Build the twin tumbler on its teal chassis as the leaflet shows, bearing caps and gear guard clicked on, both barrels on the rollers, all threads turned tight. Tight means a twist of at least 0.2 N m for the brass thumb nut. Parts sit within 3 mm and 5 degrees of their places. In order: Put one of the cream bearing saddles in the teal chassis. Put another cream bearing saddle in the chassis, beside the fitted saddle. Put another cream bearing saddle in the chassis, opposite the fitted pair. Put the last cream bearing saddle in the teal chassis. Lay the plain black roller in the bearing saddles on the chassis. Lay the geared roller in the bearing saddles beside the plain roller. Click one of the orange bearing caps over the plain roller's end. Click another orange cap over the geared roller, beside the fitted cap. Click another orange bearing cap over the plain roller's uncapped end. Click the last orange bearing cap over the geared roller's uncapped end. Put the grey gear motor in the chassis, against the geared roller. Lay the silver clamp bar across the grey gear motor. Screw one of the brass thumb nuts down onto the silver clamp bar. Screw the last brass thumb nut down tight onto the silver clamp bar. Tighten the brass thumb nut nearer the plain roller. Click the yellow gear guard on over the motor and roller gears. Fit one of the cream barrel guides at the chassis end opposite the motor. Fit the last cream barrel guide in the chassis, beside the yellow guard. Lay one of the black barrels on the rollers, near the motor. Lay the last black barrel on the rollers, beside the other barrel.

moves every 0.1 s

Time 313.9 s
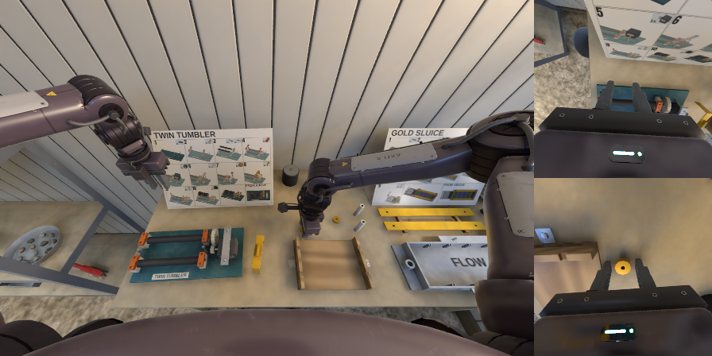C550 R532655318500600500495500600040e591543301 L414615337500600500600500503031e382529272 E500550

R501499499
hold
hold
hold
R501499499
R500494499
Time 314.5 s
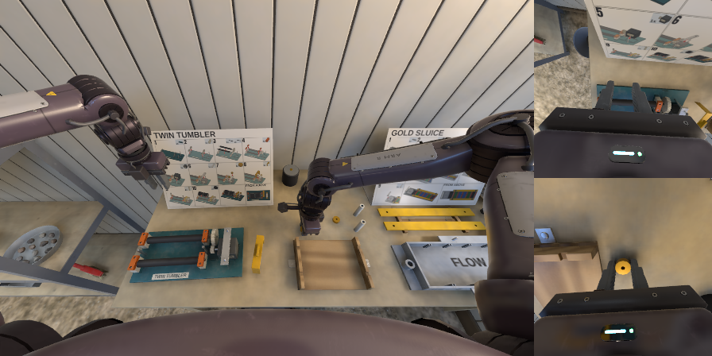C550 R532655318500600500495500600025e591543301 L414615337500600500600500503031e382529272 E500550

R500486499
R500474499
R498465497500498500500
R490464493500492500500
R481468489500486500500
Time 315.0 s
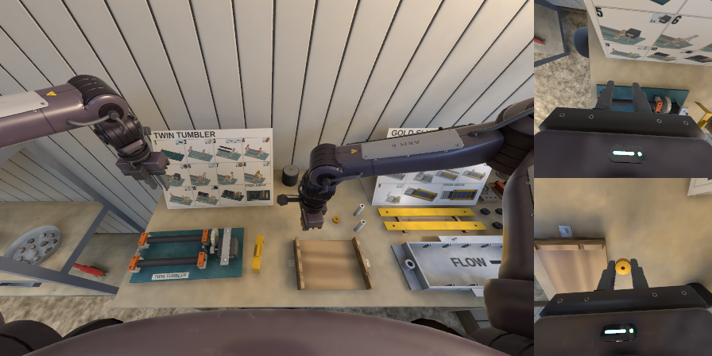C550 R530640317500600501489499599025e592535298 L414615337500600500600500503031e381529272 E500550

R469477484499478500500
R459486480499471500500
R455491478500467500500e457490514
R454493476500466500500e454491512
R454493476500466500500e453492509
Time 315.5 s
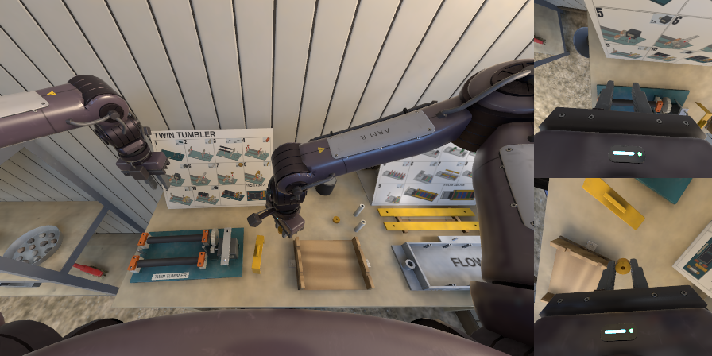C550 R508632307501600500439500579025e573529304 L414615337500600500600500503031e382529272 E500550

R454493476500466500500
R454493476500466501500
R454493476500467501500
R456493478500468500500
R460494480500470500500
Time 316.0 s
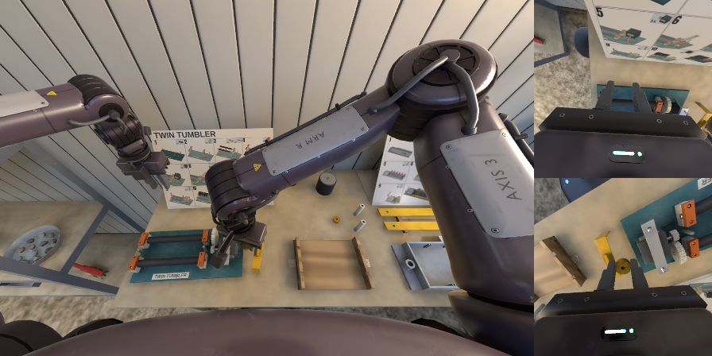C550 R482628294501600500403501525025e546525305 L414615337500600500600500503031e382529273 E500550

R467495483500476501500
R475496486500481501500
R484496490500487500500
R491497494500493500500
R496499497500497501500
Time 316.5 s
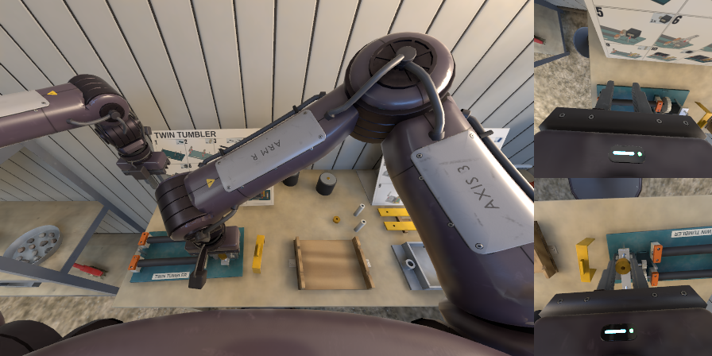C550 R469627288501600500400501493025e534523301 L414615337500600500600500503031e382529273 E500550

R499499499500499501500
hold
hold
R502505499
R503510499
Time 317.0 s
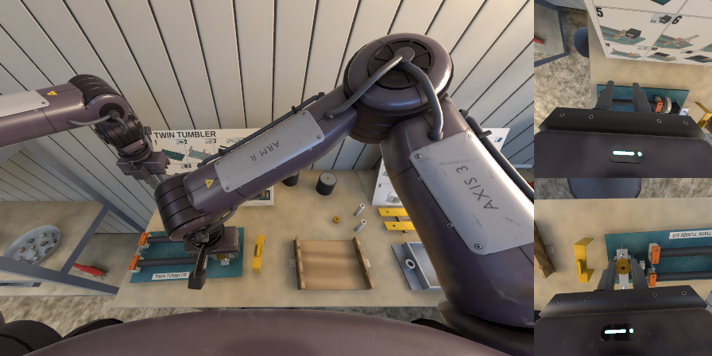C550 R469628288500600500400500492025e533523301 L414615337500600500600500503031e382529273 E500550

R502510498
R502509499500500500500
R502508499
R501507498
R501506498
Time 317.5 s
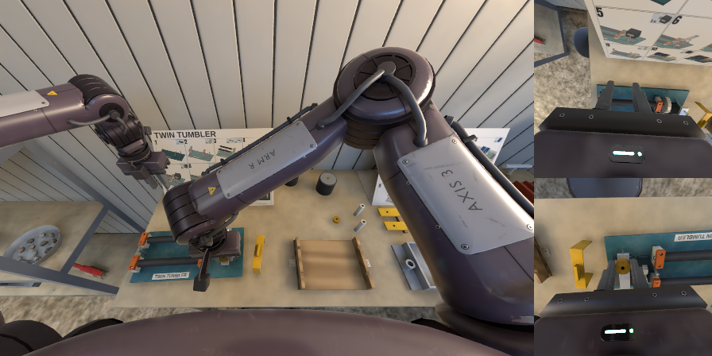C550 R469633288500600500400500492025e532526302 L414615337500600500600500503031e382529273 E500550

R501505499
hold
hold
R502501499500524500500
R501501499500548500500
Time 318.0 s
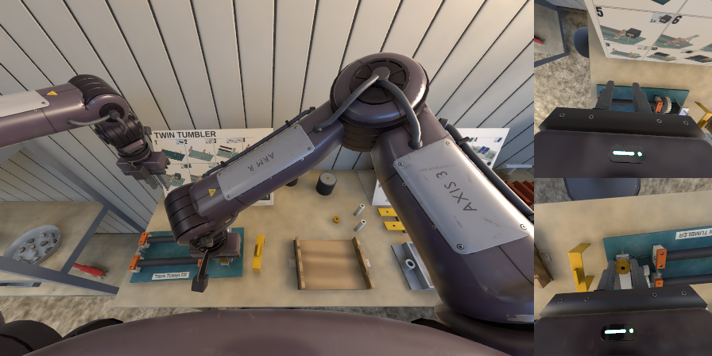C550 R469634288500600500400500507025e532528303 L414615337500600500600500503031e382529273 E500550

R501501499500556500500
R501501499500557500500
R502501499500557500500
R502501499500557500500e504513504
R502501499500557500500e501505501
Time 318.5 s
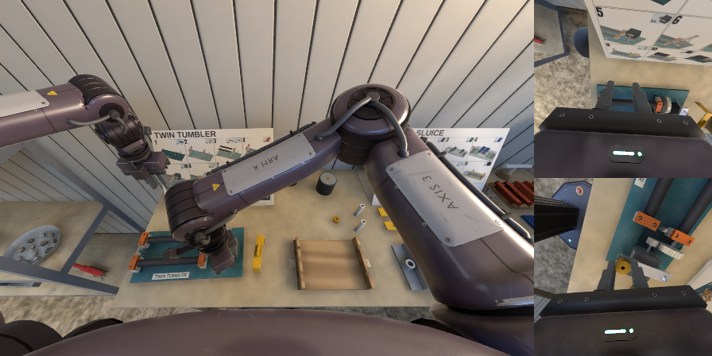C550 R469634288500600500459500591025e535537306 L414615337500600500600500503031e382529273 E500550

R502501499500556500500e499503500
R502501499500557500500e499502500
R502501499500557500500e499502500
R502501499500556500500e499502500
R502501499500556500500e498499499
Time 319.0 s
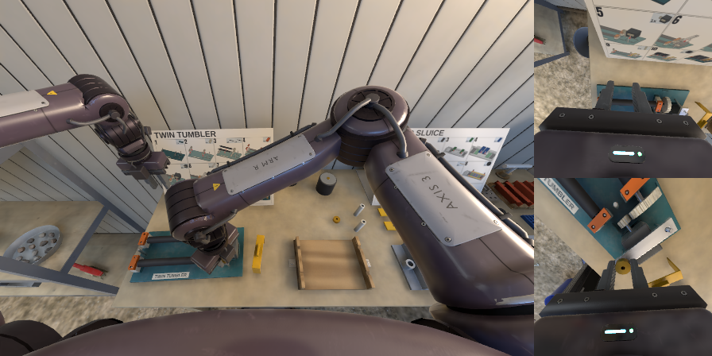C550 R469634288500600500561500579025e535538306 L414615337500600500600500503031e382529273 E500550

R502501499500557500500e500500500
R502501499500557500500e500500500
R502501499500557500500e499502500
R502501499501557500500e499501500
R502501499500557500500e499502500
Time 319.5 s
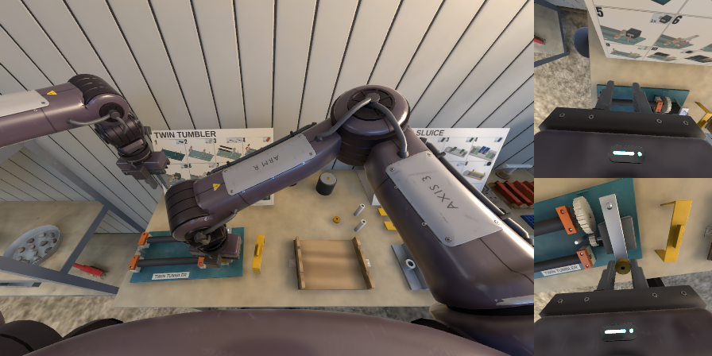C550 R469634288500600500598500482025e535537306 L414614337500600500600500503031e382529273 E500550

R501501499500556500500e498498499
R501501499500556500500e499501500
R501500499500557500500e497501499
R501500499500557500500e499502500
R501500499500556500500e499501500
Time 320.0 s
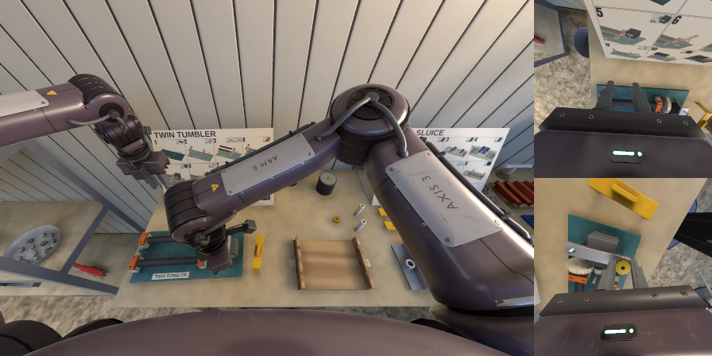C550 R469634288500600500530500405025e535537306 L414614337500600500600500503031e382529273 E500550

R501500499500556500500e499502500
R501500499500556500500e498499499
R501500499500556500500
R501500499500552500500e503511503
R502500499500533500500
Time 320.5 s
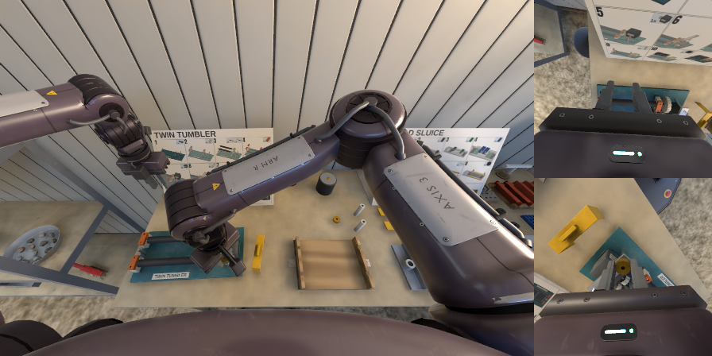C550 R469634288500600500432500427025e535539306 L414614337500600500600500503031e382529273 E500550

hold
hold
hold
R501500499500500500510
R501500499500500500507
hold
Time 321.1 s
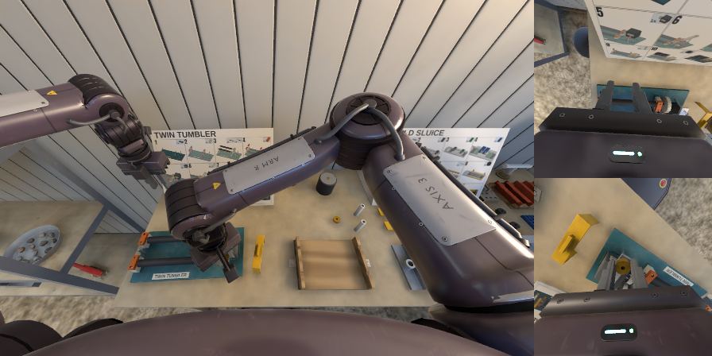C550 R469634288500600500425500434027e535540306 L414614337500600500600500503031e382529273 E500550

hold
R501500499500487500500
R501499499500463500500
R501499499500448500500e494484495
R501499498500444500500
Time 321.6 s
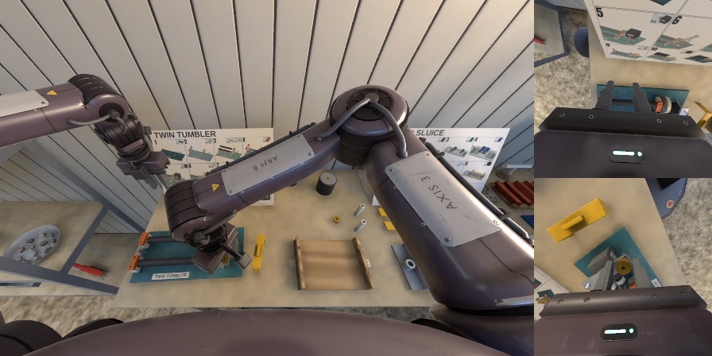C550 R469634288501600500464500407032e534536305 L414614337500600500600500503031e382529273 E500550

R501499499500443500500
R501499499500442500500e494482493
R501499499500442501500
R501500499500443500500e494481492
R501499499500443500500
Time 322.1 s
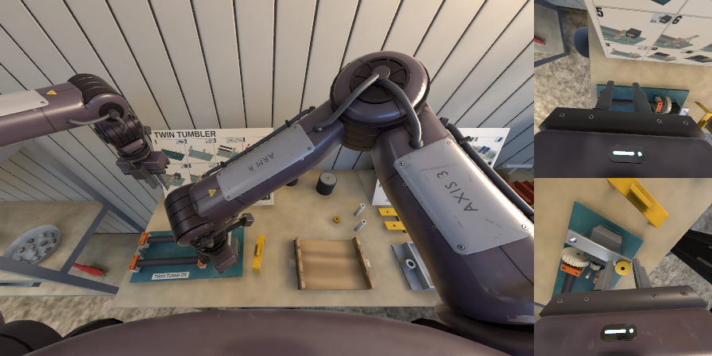C550 R469634288501600500568500426032e531526301 L414614337500600500600500503031e382529273 E500550

R501499499500443500500
R501500499500443500500
R501499499500443501500e497493495
R501499499500444500500e501501501
R501499499500443500500e502504503
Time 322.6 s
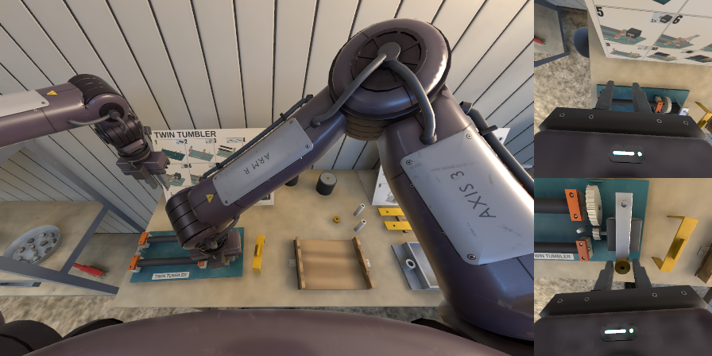C550 R469634288500600500596500527032e529520298 L414614337500600500600500503031e382529273 E500550

R501500499500443500500
R501500499500443500500e499499499
R500499499500443500500e502504503
R501499499500443500500e501501501
R501499499500442500500e499501500
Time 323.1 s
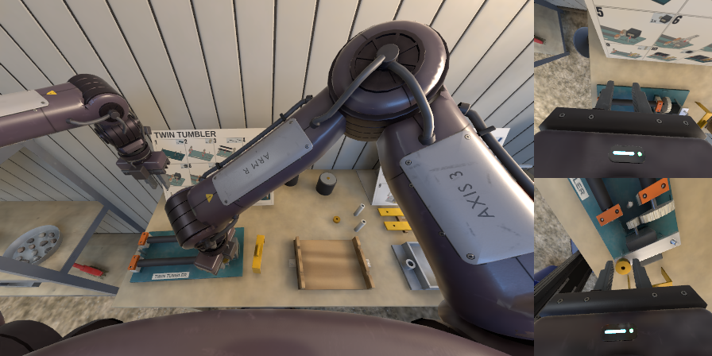C550 R469634288500600500519500598032e529520298 L414614337500600500600500503031e382529273 E500550

R501500499500443500500e501503502
R501500499499443500500e499499499
R501499499499443500500e499499499
R501499499500443500500e500501501
R501499499500443500500e499500500
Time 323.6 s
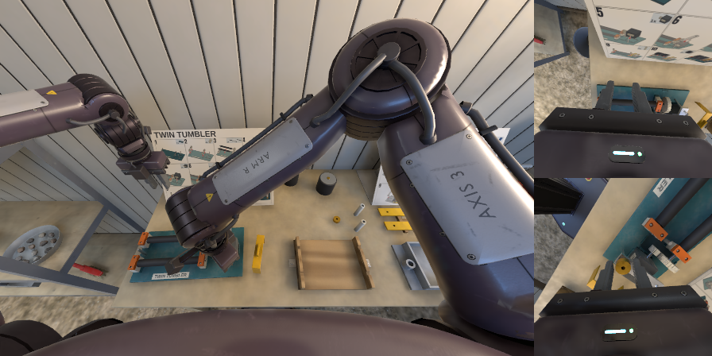C550 R469634288500600500421501561032e529520298 L414614337500600500600500503031e382529273 E500550

R501500499500443500500e499501500
R501500499500443500500e500502501
R501499499500456500500e500502501
R501499499500479500500
hold
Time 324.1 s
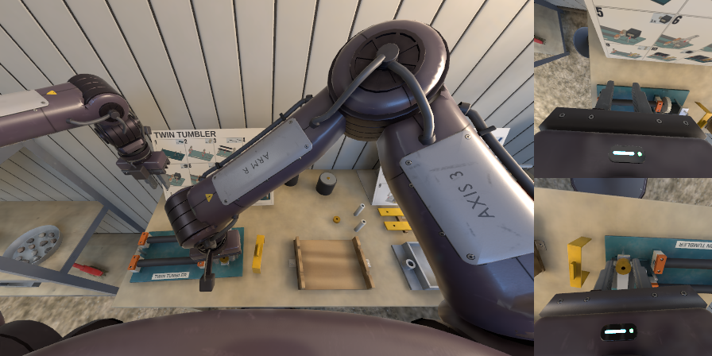C550 R469634288501600500402501481032e529520298 L414614337500600500600500503031e382529273 E500550

hold
R501499499500501500468
hold
hold
hold
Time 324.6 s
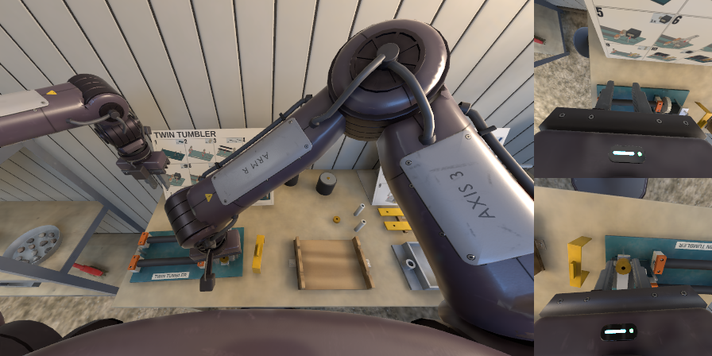C550 R469634288501600500402500481026e529520298 L414614337500600500600500503031e382529273 E500550

hold
hold
R501500499500504500500
R501500499500524500500
R501500499500546500500
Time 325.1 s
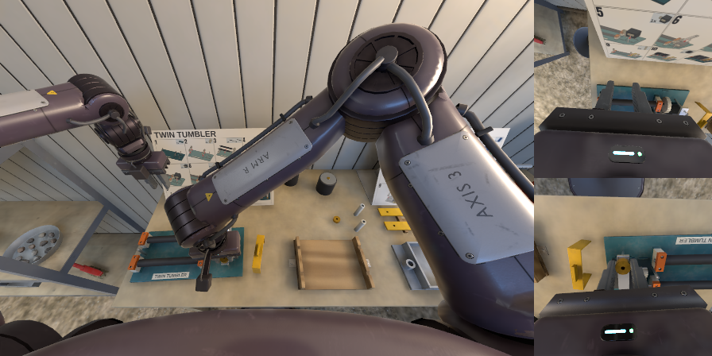C550 R469634288501600500400501497025e530522299 L414614337500600500600500503031e382529273 E500550

R501500499500555500500
R501500499501556500500
R501500499501556500500
R501500499500556500500
R501500499500557501500
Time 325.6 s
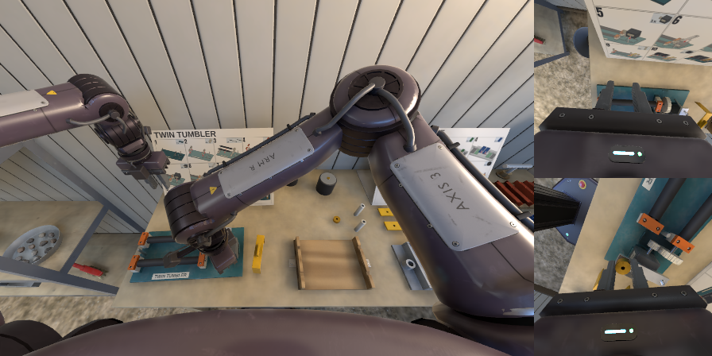C550 R469634288500600500450501587025e533532304 L414614337500600500600500503031e382529273 E500550

R502500499501557500500
R502500499500557500500
R502500499500556500500e500506501
R502500499501556500500e499501500
R501500499501557500500e497500499
